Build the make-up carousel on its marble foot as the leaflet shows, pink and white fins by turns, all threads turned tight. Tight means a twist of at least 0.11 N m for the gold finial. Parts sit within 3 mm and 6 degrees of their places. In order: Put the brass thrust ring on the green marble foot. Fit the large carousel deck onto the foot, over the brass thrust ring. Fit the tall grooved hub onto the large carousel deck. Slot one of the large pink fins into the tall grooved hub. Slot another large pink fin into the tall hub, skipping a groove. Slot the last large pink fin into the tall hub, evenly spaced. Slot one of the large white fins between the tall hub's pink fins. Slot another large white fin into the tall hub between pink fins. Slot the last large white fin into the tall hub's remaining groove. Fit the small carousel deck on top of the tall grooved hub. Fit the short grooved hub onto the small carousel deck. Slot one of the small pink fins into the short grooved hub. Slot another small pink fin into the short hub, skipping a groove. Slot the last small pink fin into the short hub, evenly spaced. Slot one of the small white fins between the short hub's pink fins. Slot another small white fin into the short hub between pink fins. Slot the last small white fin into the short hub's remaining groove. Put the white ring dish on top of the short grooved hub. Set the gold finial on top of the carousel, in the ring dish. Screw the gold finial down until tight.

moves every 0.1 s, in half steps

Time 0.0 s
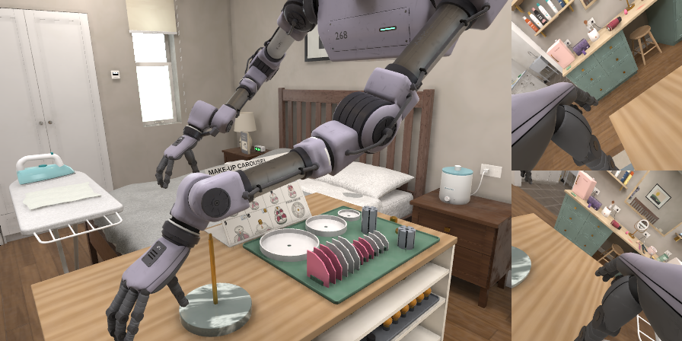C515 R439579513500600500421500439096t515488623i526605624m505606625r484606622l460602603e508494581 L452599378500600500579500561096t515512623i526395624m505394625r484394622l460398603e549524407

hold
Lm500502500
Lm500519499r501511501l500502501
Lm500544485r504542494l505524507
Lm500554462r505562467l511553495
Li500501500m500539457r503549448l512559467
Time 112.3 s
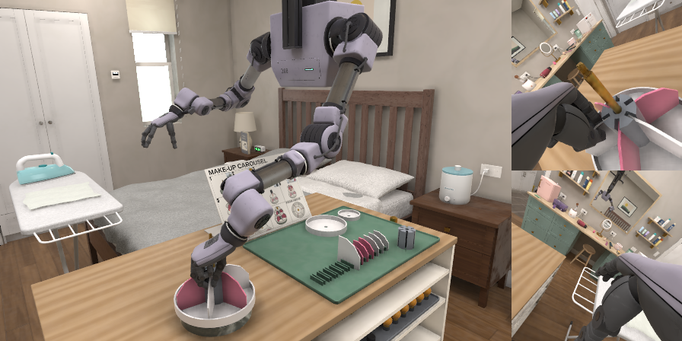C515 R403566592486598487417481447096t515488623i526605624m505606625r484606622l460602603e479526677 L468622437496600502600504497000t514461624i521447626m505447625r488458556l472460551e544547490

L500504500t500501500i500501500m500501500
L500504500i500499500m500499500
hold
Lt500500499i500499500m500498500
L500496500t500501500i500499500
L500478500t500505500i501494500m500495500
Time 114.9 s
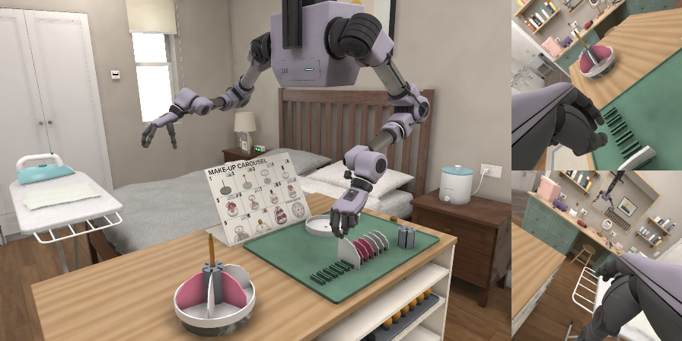C515 R403566592486598487417481447096t515488623i526605624m505606625r484606622l460602603e479526677 L562618493500600500580501559012t515467624i522439626m505440625r489460566l473463560e633534558

L528520551
L513512523
L506504508
hold
L500500500
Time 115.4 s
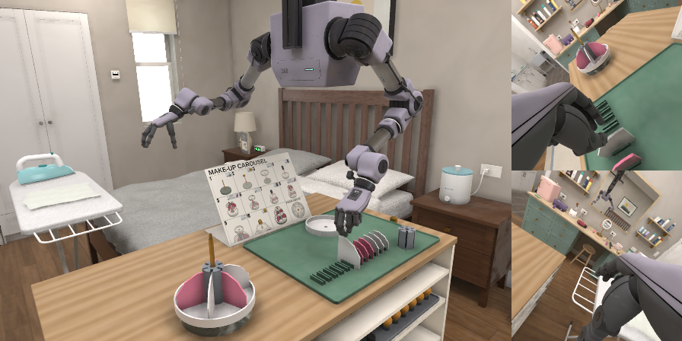C515 R403566592486598487417481447096t515488623i526605624m505606625r484606622l460602603e479526677 L566621500500600500579500561012t515467624i522439626m505440625r489460566l473463560e632531565

L500504500
L499516498
L497528499502500499500
L497536499
L498538501
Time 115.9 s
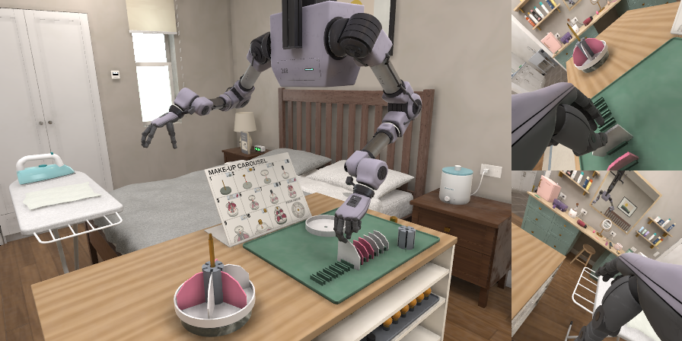C515 R403566592486598487417481447096t515488623i526605624m505606625r484606622l460602603e479526677 L566627500500600501579500561012t515467624i522439626m505440625r489460566l473463560e631533564

L500532500
L500522500
L500510500
L500504500
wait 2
Lt500498500i500503500m500502500
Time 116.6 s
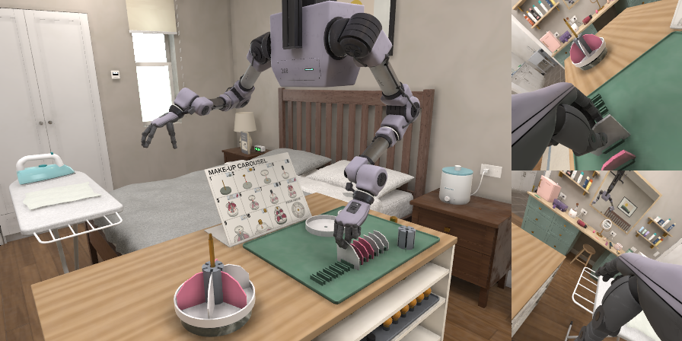C515 R403566592486598487417481447096t515488623i526605624m505606625r484606622l460602603e479526677 L566631500500600501579499561012t515467624i522439626m505440625r489460566l473463560e629535562

L503500501t500495500i499506500m500505500
L503500501498500501500i499507500m500505500
L504500500t500495500i499507499m500505500
Lt500495500i500505499m500505500
L503496501t500496499m500502499
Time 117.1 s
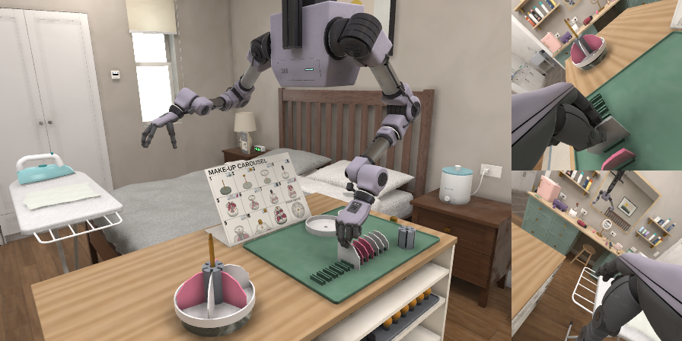C515 R403566592486598487417481447096t515488623i526605624m505606625r484606622l460602603e479526677 L566631500500600500579500561001t515462625i521446626m505446626r489460566l473463560e629535563

L503482501496506506500t501489496i500506498m500503497r500500498l500500498
L503464501492512510500t502483493i499509497m500506496r500500497
L504444500493510508500t502483493i499509496m500507496r500500497l500500497
L501432502495506504500t502483493i499511495m500508496r500500497
L500440500499502503500i499511496r500500497l500500498
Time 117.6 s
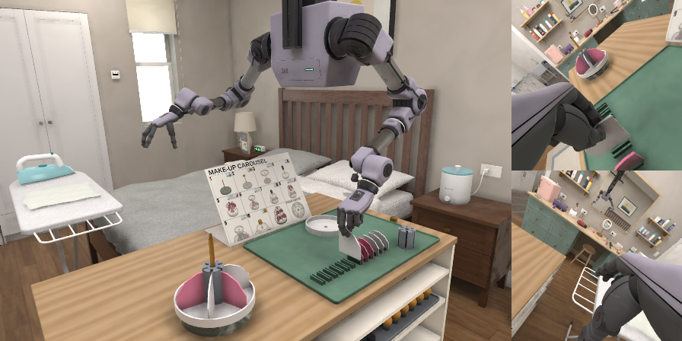C515 R403566592486598487417481447096t515488623i526605624m505606625r484606622l460602603e479526677 L567620500495600495583507555000t515460624i521446626m505446625r489460563l473462556e635528564

L500454500r500500497l500500498
L500474500r500500497l500500498
hold
L500500500m500508497r500499497l500499498
hold
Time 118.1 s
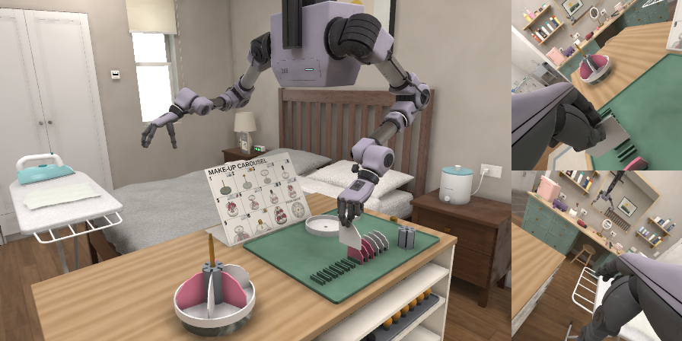C515 R403565592486598487417481447096t515488623i526605624m505606625r484606622l460602603e479526677 L567614500494600495583508555000t515460624i521447626m505447625r489460558l473462554e638525564

B500500499
Lr500499499l500499498 B499502495
B498505487
B497509476
Lm500507496r500499499l500499499 B495513466
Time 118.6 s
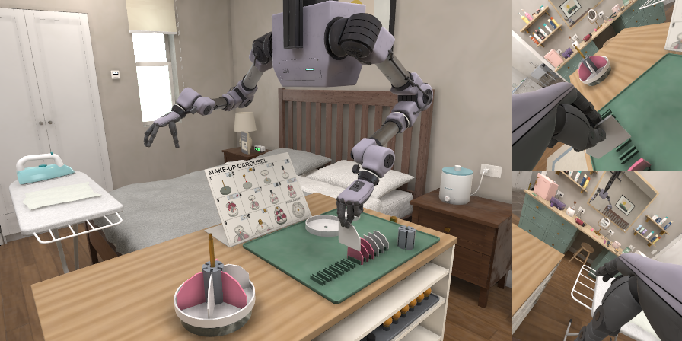C515 R405565596485598488416481450096t515488623i526605624m505606625r484606622l460602603e484526679 L566614499494600496585508552000t515461624i521447626m505447625r488458556l472461551e639525560

B494516456
B494519448
B493522440
B492525433
B491527427
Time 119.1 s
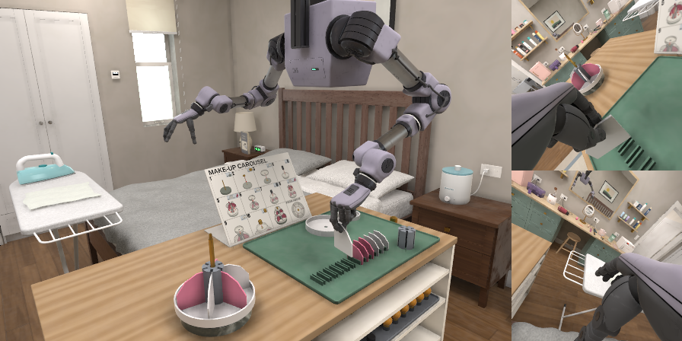C515 R421565618483598491407481467096t515488623i526605624m505606625r484606622l460602603e514525684 L559614491493600497594508535000t515461624i521447626m505447625r488457555l472460550e643525537

B491528424
B491530421
B491531418
B491531416
B491531417
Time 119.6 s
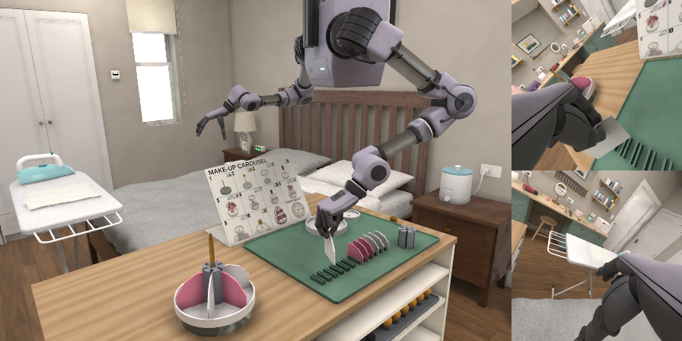C515 R451566643481598496402481495096t515488623i526605624m505606625r484606622l460602603e560525680 L547614482493600499600507506000t515461624i521447626m505447625r488457555l472460550e641525502

B491531416
B491530419
B491528423
B492527428
B492524436
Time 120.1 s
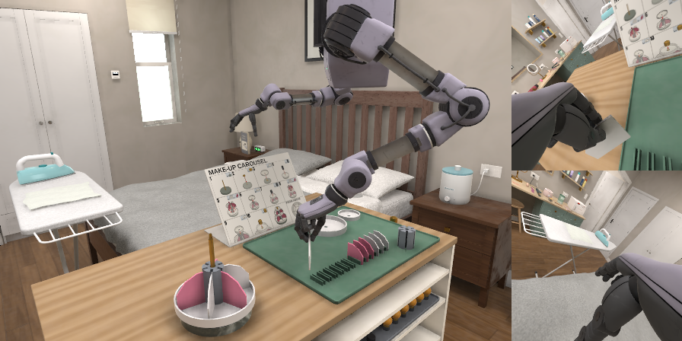C515 R487566659481598501405481523096t515488623i526605624m505606625r484606622l460602603e601525663 L533614477493600501597507478000t515461624i521447626m505447625r488457555l472460550e628525470

B493522442
B494518450
B495515459
B496511468
B497508478
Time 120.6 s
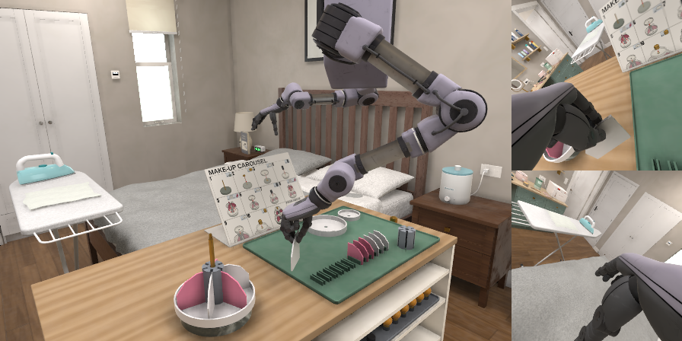C515 R510566663481598505410481539096t515488623i526605624m505606625r484606622l460602603e623526648 L524614476493600502592508461000t515461624i521447626m505447625r488457555l472460550e617525453

B498504489
hold
hold
hold
hold
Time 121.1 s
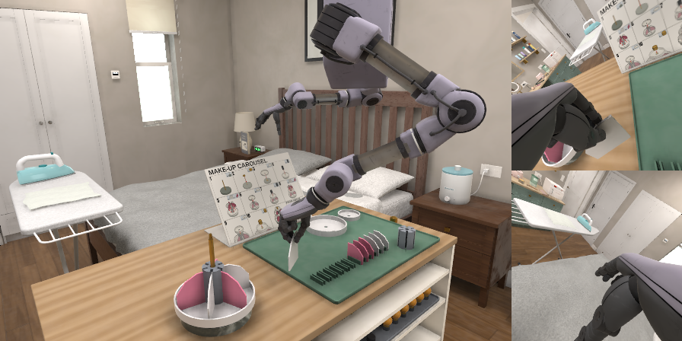C515 R512566664482598505411481541096t515488623i526605624m505606625r484606622l460602603e625526646 L523614477493600503591508460000t515461624i521447626m505447625r488457555l472460550e615525451

hold
L492482506500504500500
L478466514500510500500
L458456524500526500500
L441456529500540500500
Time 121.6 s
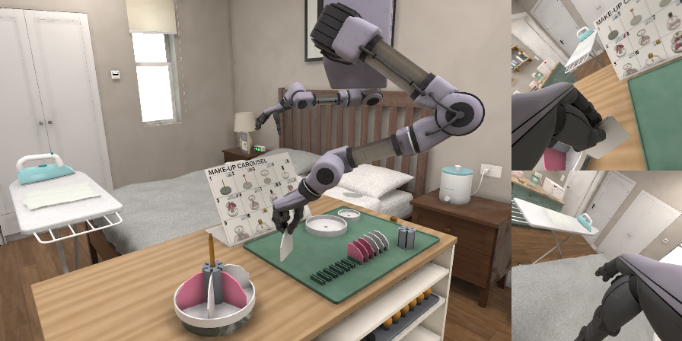C515 R513566664482598505411481541096t515488623i526605624m505606625r484606622l460602603e625526646 L517607480493600503585508448000t515461624i521447626m505447625r488457555l472460550e613526448

L426458525500554500500
L417464516500560500500t503483494i499512495m500506497
L415470501502564499500
L418476489502566499500
L417480476500570500500
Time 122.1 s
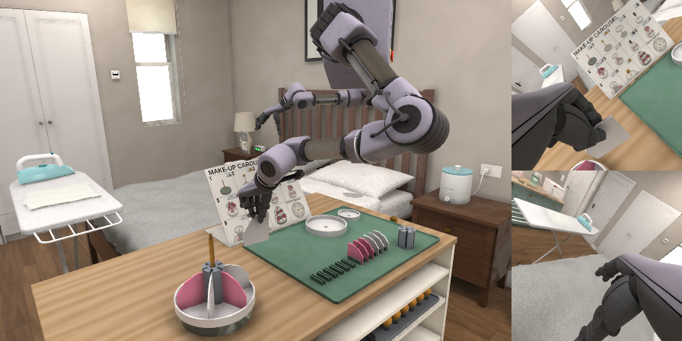C515 R513566664482598505411481541096t515488623i526605624m505606625r484606622l460602603e625526646 L497599482496600507544508411000t515461624i521447626m505447625r488457555l472460550e575527415

L417484468499572498500
L415486458499572498500
L414486451500572500500
L413486445502572499500
L414488441502574499500
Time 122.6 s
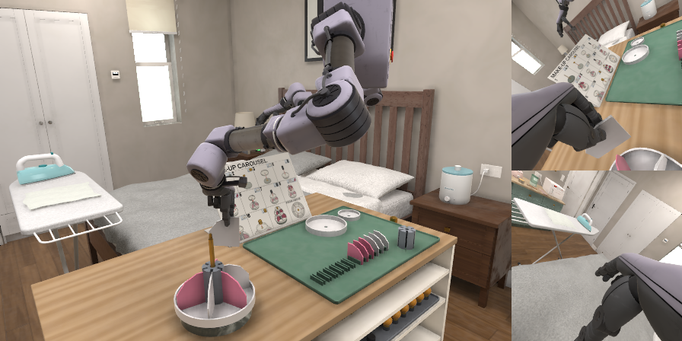C515 R513566664482598505411481541096t515488623i526605624m505606625r484606622l460602603e625526646 L475596470500600507481507402000t515461624i521447626m505447625r488457555l472460550e536520407

L414492436502572499500
L417496434499566498500
L433502445499546498500
L450506459499524498500
L474508477497510499500
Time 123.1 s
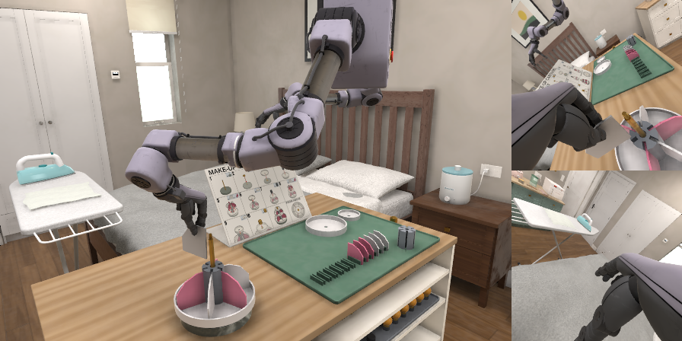C515 R513565664482598505411481541096t515488623i526605624m505606625r484606622l460602603e625526645 L458595456504600508443508418000t515461624i521447626m505447625r488457555l472460550e518535425

L491506491
L499504498
hold
hold
L500500500499496498500
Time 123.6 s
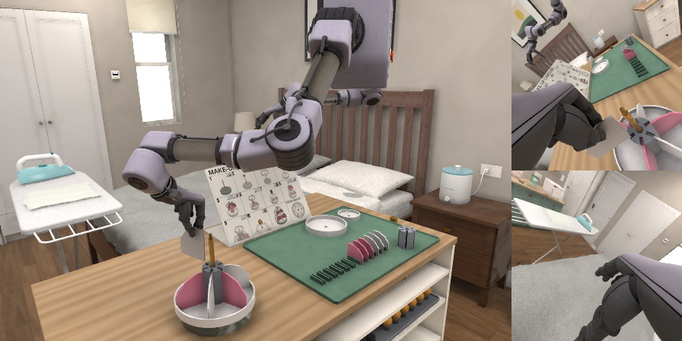C515 R513566664482598505411481541096t515488623i526605624m505606625r484606622l460602603e625526646 L457596455504600506442507419000t515461624i521447626m505447625r488457555l472460550e517536427

L501502502498492496500
L503506501497492497500
L503510501498494496500
L502514499
L500518500
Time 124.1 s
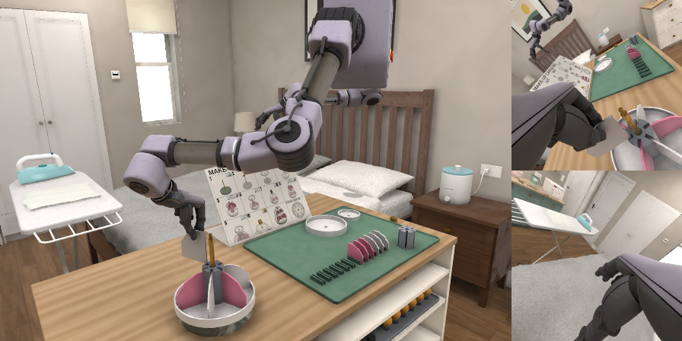C515 R513566664482598505411481541096t515488623i526605624m505606625r484606622l460602603e625526646 L458598455506600505447508416000t515461624i521447626m505447625r488457555l472460550e517537428

L500516500
hold
hold
hold
L500528500
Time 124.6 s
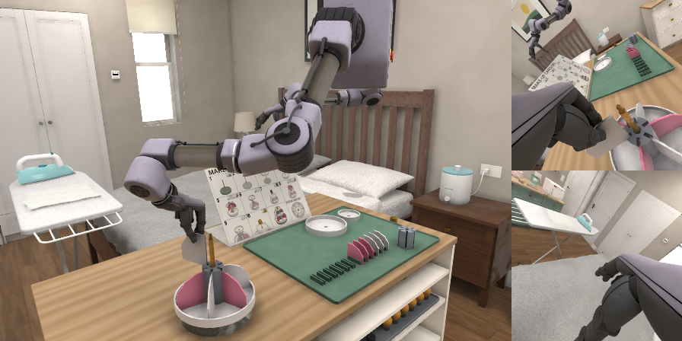C515 R513566664482598505411481541096t515488623i526605624m505606625r484606622l460602603e625526646 L458600455506600505447508416000t515461624i521447626m505447625r488457555l472460550e517538429

L502558499
L503584501
L502588499497500499500
L503574501
L503550501
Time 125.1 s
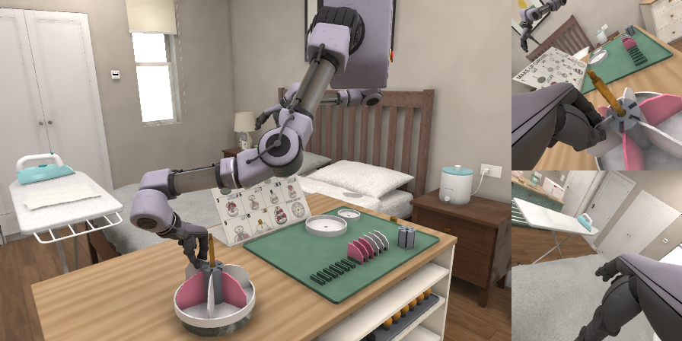C515 R513565664482598505411481541096t515488623i526605624m505606625r484606622l460602603e625526646 L459620455508600505447508416000t515461624i521447626m505447625r488457555l472460550e513544441

L499526498
hold
L500500500
hold
hold
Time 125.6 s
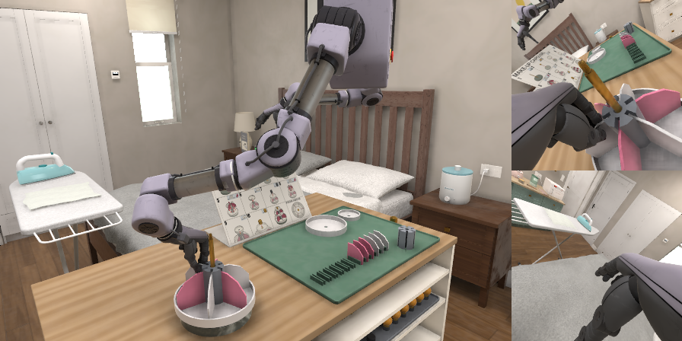C515 R513566664482598505411481541096t515488623i526605624m505606625r484606622l460602603e625526646 L459622455507600505447508416000t515461624i521447626m505447625r488457555l472460550e512545444

L499502498t502486495i499508497m500504498
L499504498t501495498i500503499m500501499
Lt500501500i500499500m500499500
hold
Lt500501500m500499500
L500498500t500501500i500499500
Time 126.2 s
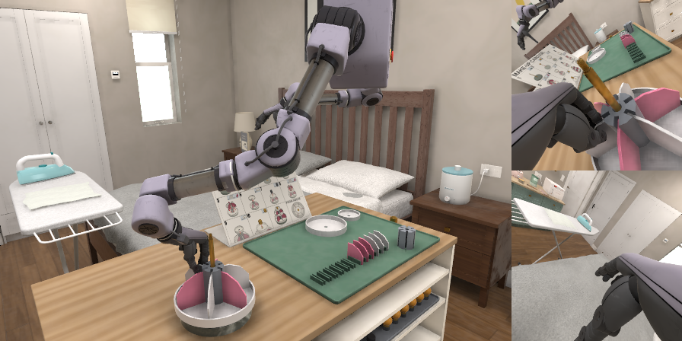C515 R513566664482598505411481541096t515488623i526605624m505606625r484606622l460602603e625526646 L458622455507600505447508416003t515463625i521445626m505445625r488457555l472460550e511545444

L500480500t500503500i500497500m500497500
L501462502t500506500i501492499m500494500r500501503l500501503
L507456510m500494500r500502506l500501504
L519460527502498499500t500503500r500503507l500501505
L535472552505496498500m500498500r500501506l500501505
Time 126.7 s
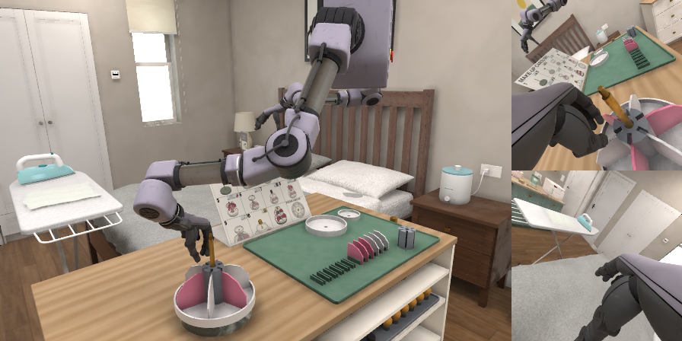C515 R513566664482598505411481541096t515488623i526605624m505606625r484606622l460602603e625526646 L461613459507600505448508415016t515469625i522437625m505439625r489460562l473461555e517544438

L549484574507494497500r500500504l500501504
L561496591510490498500r500500503l500501503
L566506597512488497500
L569516598514486496500r500500501
L566526595514486496500
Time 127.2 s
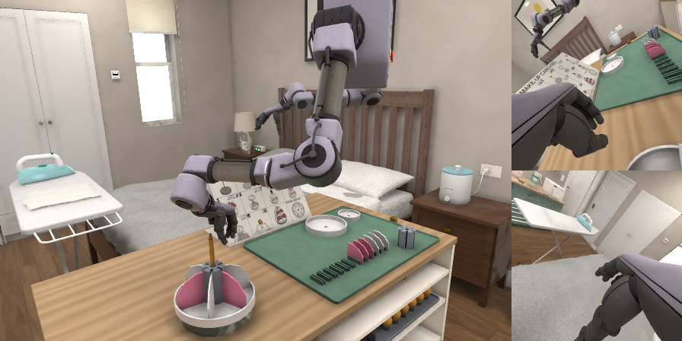C515 R513566664482598505411481541096t515488623i526605624m505606625r484606622l460602603e625526646 L477614483509599514456516412016t515469625i522437625m505438625r489460566l473462559e533549437

L565538594512486497500
L561546591512488497500
L556556584510490498500
L548562572508490498500
L537554551506494499500
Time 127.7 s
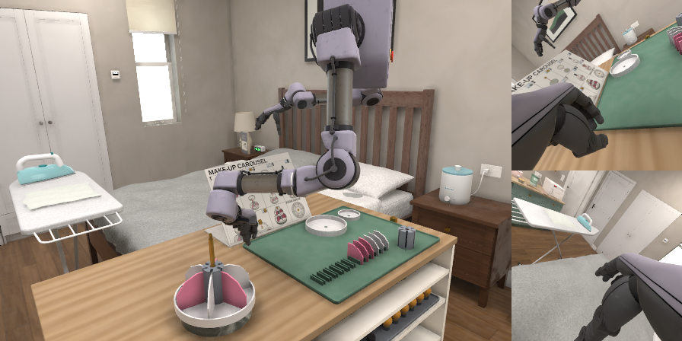C515 R513565664482598505411481541096t515488623i526605624m505606625r484606622l460602603e625526646 L492628505509597523466525409016t515469625i522437625m505438625r489460566l473462559e548558453

L523538531
L509520516
hold
hold
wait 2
B500499500
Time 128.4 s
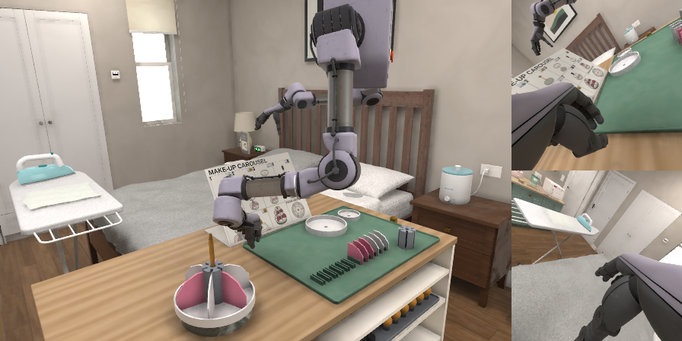C515 R513566664482598505411481541096t515488623i526605624m505606625r484606622l460602603e625526646 L494631508509597524466526410016t515469625i522437625m505438625r489460566l473462559e550560458

B496495500
B490487499
B483477498
B476467497
B470458496
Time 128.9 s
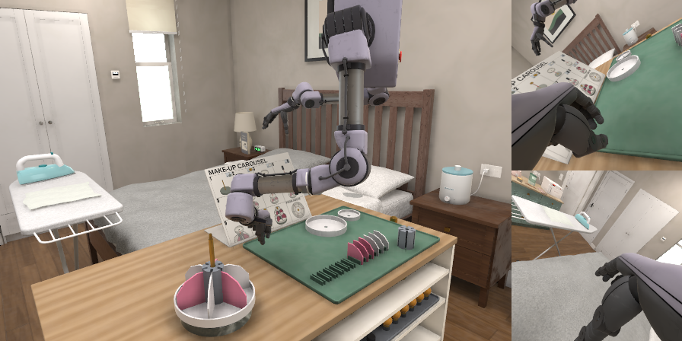C515 R524566671482598505411481542096t515488623i526605624m505606625r484606622l460602603e635526651 L504631515509597524465526410016t515469625i522437625m505438625r489460566l473462559e558560464

B465452495
B462449495
B460446495
B459445495
B461448495
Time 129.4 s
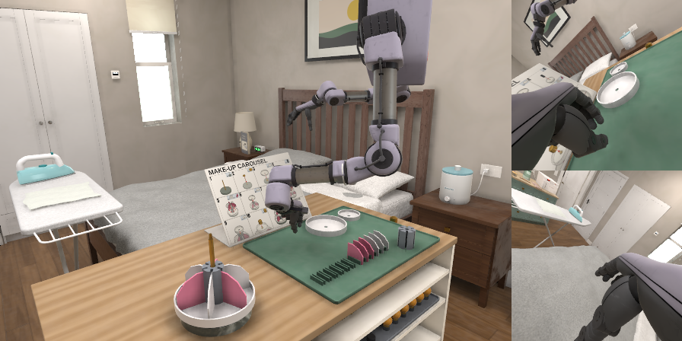C515 R556565691482598506412481543096t515488623i526605624m505606625r484606622l460602603e665526668 L534631536510597524463526411016t515469625i522437625m505438625r489460566l473462559e585560482

B464451495
B469457496
B473463497
B478471497
B485480498
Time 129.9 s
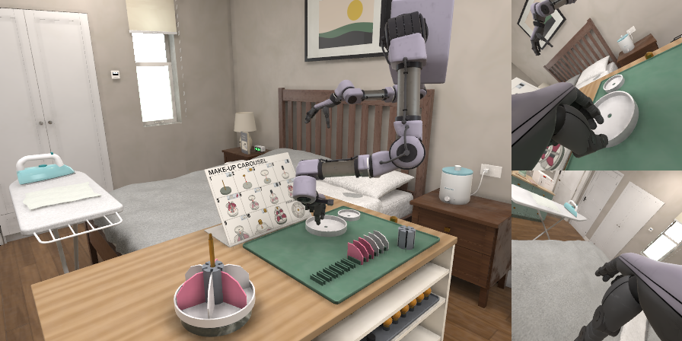C515 R580566705482598506412481544096t515488623i526605624m505606625r484606622l460602603e690526682 L555631550510597524462526411016t515469625i522437625m505438625r489460566l473462559e607560497

B493490499
hold
hold
hold
hold
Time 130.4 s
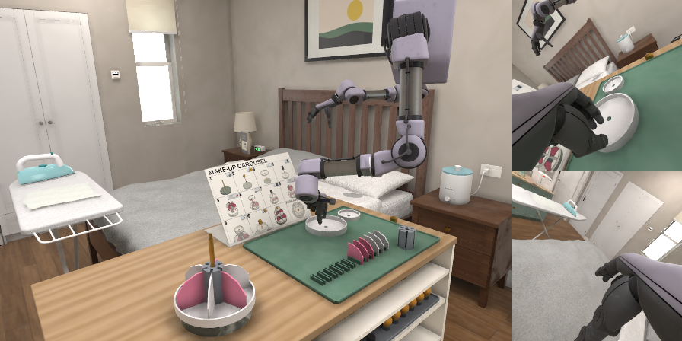C515 R581566706482598506412481545096t515488623i526605624m505606625r484606622l460602603e693526683 L556631550510597524462526411016t515469625i522437625m505438625r489460566l473462559e610560499

hold
hold
L503520503
L504542505
L504554505500498500500
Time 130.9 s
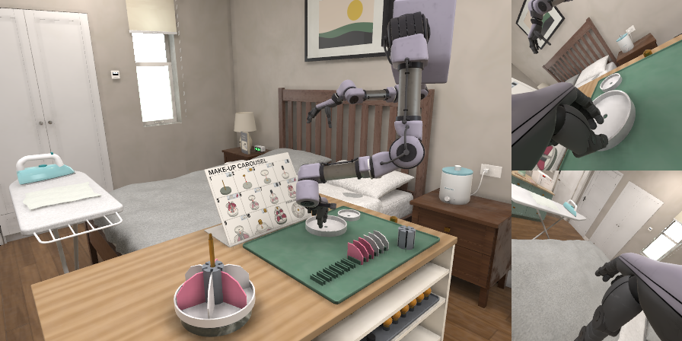C515 R581566706482598506412481545096t515488623i526605624m505606625r484606622l460602603e693526683 L557637551510597524462526411016t515469625i522437625m505438625r489460566l473462559e609560501

L502550504
L503542501
L500530500
L499516498
L500506500
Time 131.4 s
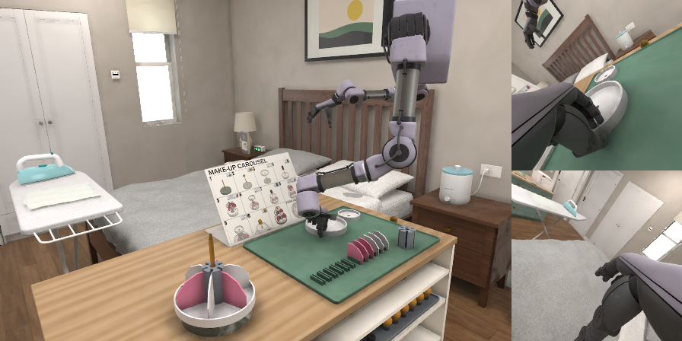C515 R581565706482598506412481545096t515488623i526605624m505606625r484606622l460602603e693526683 L557645551510597524463526411016t515469625i522437625m505438625r489460566l473462559e605561505

hold
hold
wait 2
Lt500496500i500503500m500503500
Lt500494500i500504500m500505500
Li500504500
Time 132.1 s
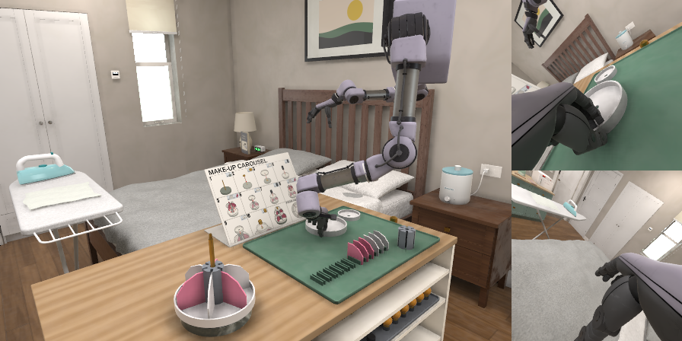C515 R581566706482598506412481545096t515488623i526605624m505606625r484606622l460602603e693526683 L557645551510597524463526411009t515465625i522440625m505441625r489460566l473462559e605561505

Lt500495500i500504500m500505500
Lt500495500i500504500m500505500
Lt500498500i500505500m500505500
Lt500500499i500505500m500500499
L500500500i500505500m500500499
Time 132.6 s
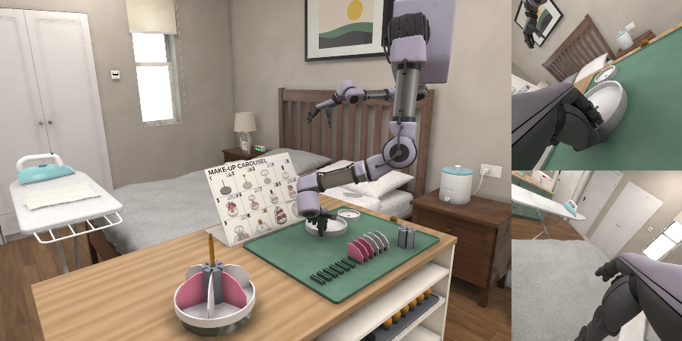C515 R581565706482598506412481545096t515488623i526605624m505606625r484606622l460602603e693526683 L557645551510597524463526411003t515463625i521446626m505445625r489460566l473462559e605561505

Lt502480493i499507497m500509496r500500499l500500499
Lt505464483i499514492m500517491r500500497l500500498
Lt507454473i498520488m500521487l500500497
Lt507457474i498522488m500522486r500500497
L498492501504500498500t507459474r500500497l500500498
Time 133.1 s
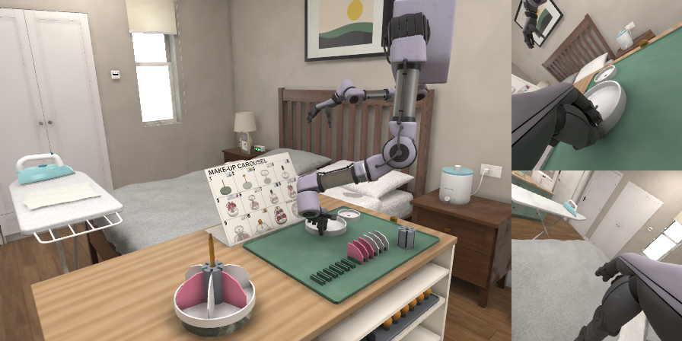C515 R581566706482598506412481545096t515488623i526605624m505606625r484606622l460602603e693526683 L557645551510597524463526411000t514458624i521445625m505445625r489460563l473462556e605561505

L497480499509500496500m500523486r500500497l500500498
L498470495515500493500t508459475r500500497l500500498
L497466493518500492500
L498454495518500492500t507460475m500524485r500499497l500499498
L494436496515498495500
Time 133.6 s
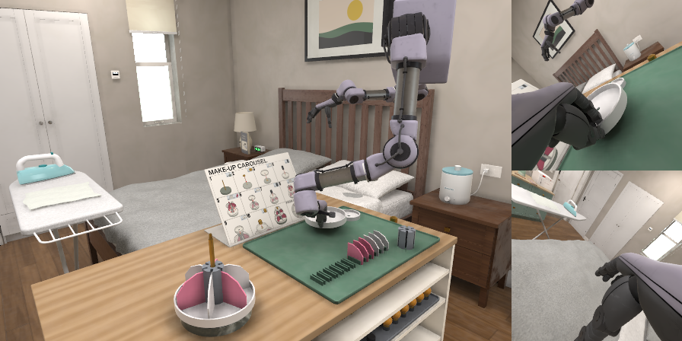C515 R581565706482598506412481545096t515488623i526605624m505606625r484606622l460602603e693526683 L556635551515592536465539415000t514458624i521445625m505445626r488459558l473462553e604560499

L490424492507488497500
L483418486504472498500r500499499l500499499
L476416480502460499500
L472426478502458499500
L468436477504458498500m500524484r500499499l500499499
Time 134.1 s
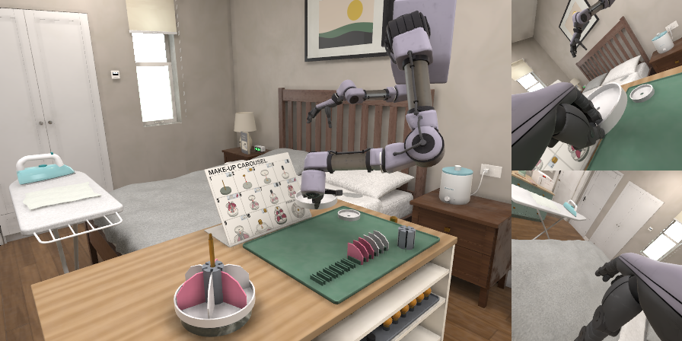C515 R581566706482598506412481544096t515488623i526605624m505606625r484606622l460602603e693526683 L550615547505591540490541409000t514458624i521445625m505445626r488458556l472461552e611552480

L464442475503456501500
L464450470503458501500
L466456469503458501500
L463460466503456501500
L465466466501456502500
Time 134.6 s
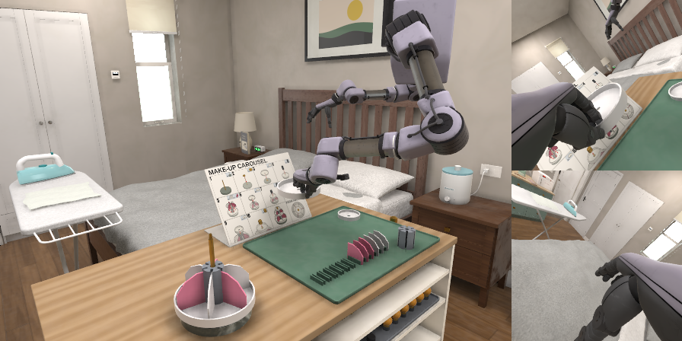C515 R581566706482598506412481544096t515488623i526605624m505606625r484606622l460602603e693526683 L540603539489591540525542413000t514458624i521445625m505445626r488457556l472460551e614539461

L465470466501456502500
L465472466501456502500t508461476
L464472464499456503500
L463474462499456503500
L465478461501456502500
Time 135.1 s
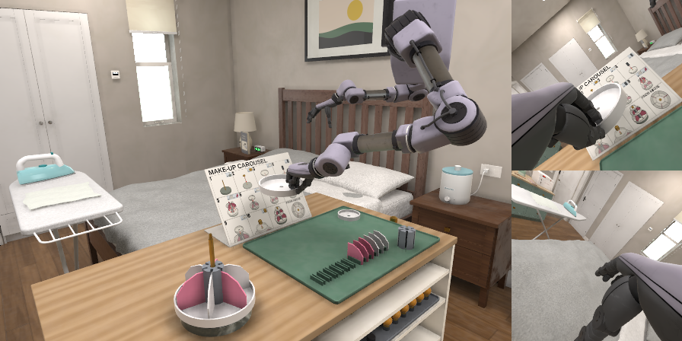C515 R581566706482598506412481544096t515488623i526605624m505606625r484606622l460602603e693526683 L531595529475591533556541428000t515458624i521445625m505445626r488457556l472460551e619532455

L465480461501456502500
L466480463499458503500
L466482463497456503500m500525483
L467484460497456503500
L467486460499456503500
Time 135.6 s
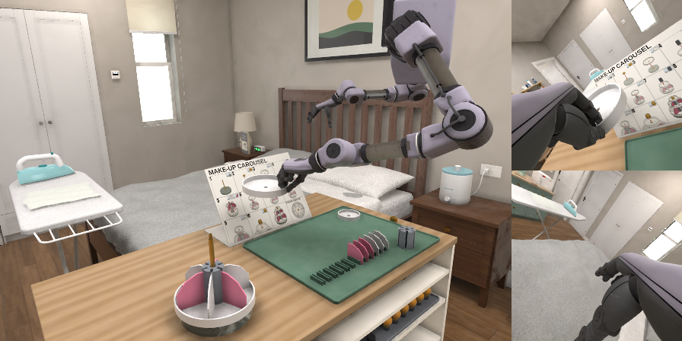C515 R581565706482598506412481545096t515488623i526605624m505606625r484606622l460602603e693526683 L522590519465591521579541454000t515458624i521445625m505445626r488457556l472460551e627536460

L465486461499456503500
L465488461499454503500
L465488461499456503500
L466488459499456503500
L463488458499456503500
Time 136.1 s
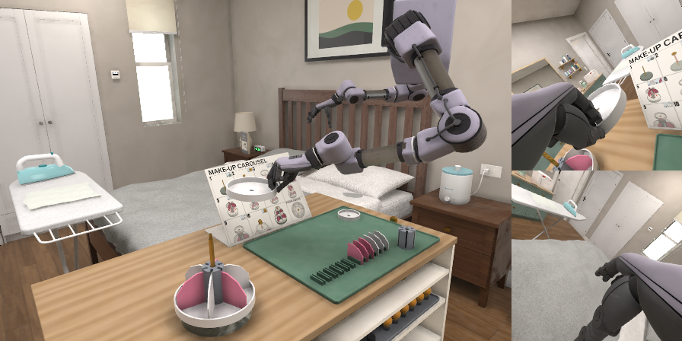C515 R581566706482598506412481545096t515488623i526605624m505606625r484606622l460602603e693526683 L513586508459591507590541488000t515458624i521445625m505445626r488457556l472460551e625538462

L466490459499456503500
L465490457498456501500
L463490453496456502500
L461490454496458502500
L461492452498456501500
